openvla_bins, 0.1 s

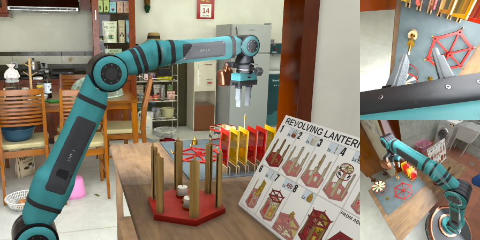R 249 -66 1527, -1 98 20, -74 13 -66, 44. Camera 491, 1 -98 -21

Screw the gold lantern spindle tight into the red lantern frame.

129 128 130 128 127 128 101
